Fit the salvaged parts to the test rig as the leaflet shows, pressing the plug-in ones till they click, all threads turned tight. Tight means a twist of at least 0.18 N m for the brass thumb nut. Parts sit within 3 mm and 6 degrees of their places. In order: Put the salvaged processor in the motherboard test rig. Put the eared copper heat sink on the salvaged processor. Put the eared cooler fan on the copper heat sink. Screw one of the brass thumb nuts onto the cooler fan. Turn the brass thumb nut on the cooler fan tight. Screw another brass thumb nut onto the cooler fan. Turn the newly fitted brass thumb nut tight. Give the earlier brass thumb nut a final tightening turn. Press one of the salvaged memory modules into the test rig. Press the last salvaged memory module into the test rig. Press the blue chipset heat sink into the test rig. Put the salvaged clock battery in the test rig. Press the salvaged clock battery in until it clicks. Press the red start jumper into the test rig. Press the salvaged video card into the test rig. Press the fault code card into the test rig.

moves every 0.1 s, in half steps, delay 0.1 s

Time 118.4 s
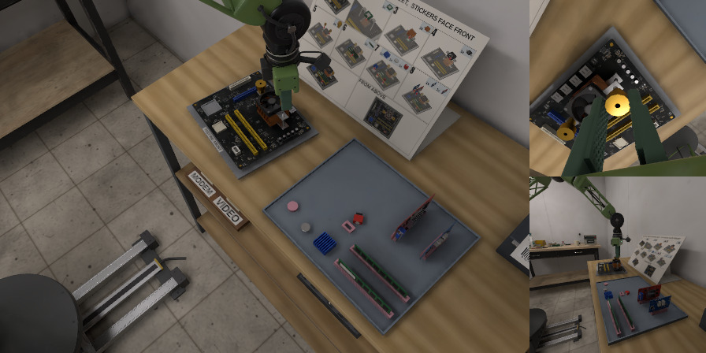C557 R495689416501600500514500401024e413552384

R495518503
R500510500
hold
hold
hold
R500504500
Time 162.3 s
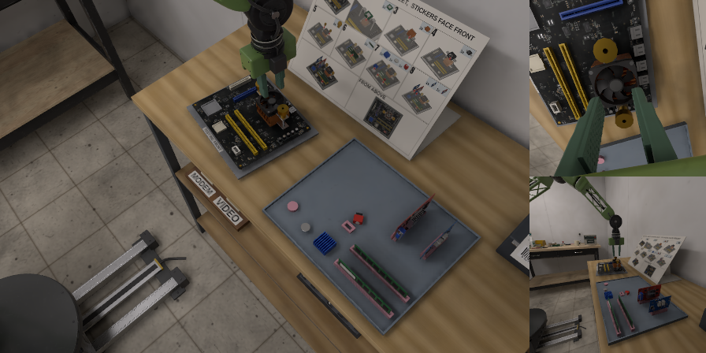C557 R487689429501600500575500566033e408550393

R477508539501440502500
R476512535501444502500
R483520526500458500500
R490528518500474500500
R495530508500488500500
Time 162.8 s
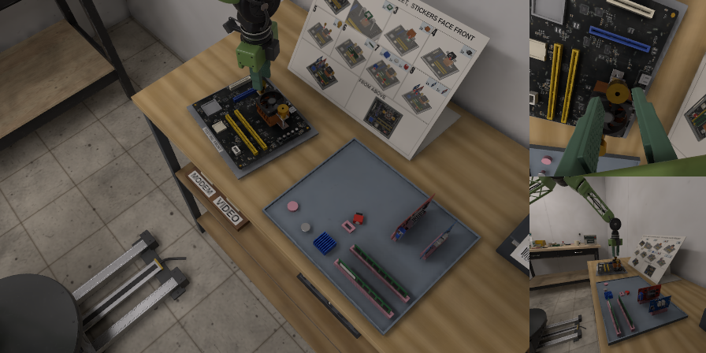C557 R482694437500600500539500592033e406552399

R498522501
R500510500
hold
hold
hold
R500500500500500500467
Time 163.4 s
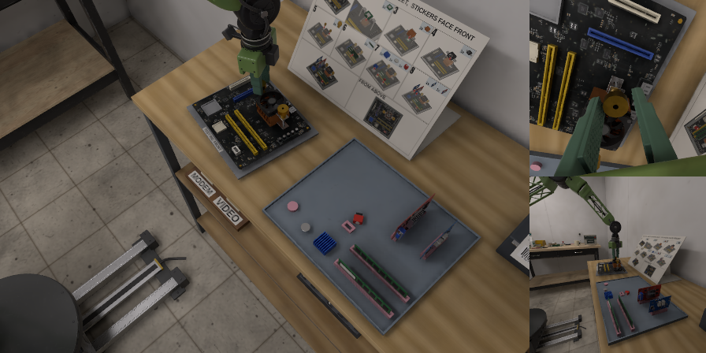C557 R482697438500600500538500593033e407554400

hold
hold
hold
hold
hold
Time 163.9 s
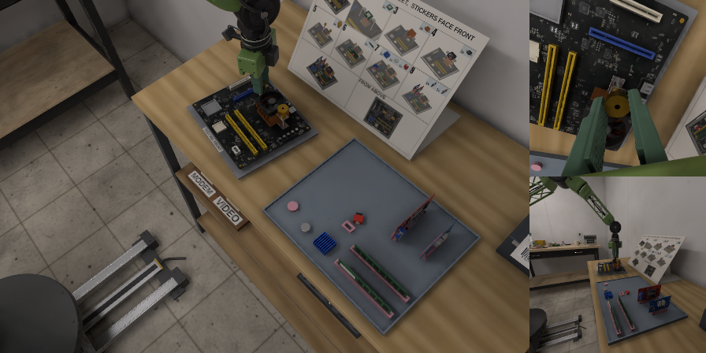C557 R482697437500600500538500593024e407554400

R501498502500518500500
R501498502500550500500
R501498502500572500500
R502498503500580500500
R502498503500582500500
